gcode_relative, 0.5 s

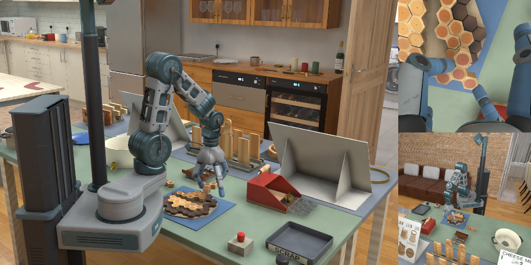R 318 336 84, 0 1 -100, 89 46 1, 47, tips 0 -34 157, 103 0 153, 0 32 157, -103 0 153. Base. Camera 416 -1137 765, -9 95 -31, 100 10 0

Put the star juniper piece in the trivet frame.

G91 G1 X-19.2 Y-35.1 Z-21.1 A-0.3 B-0.2 C0.1 S32.5
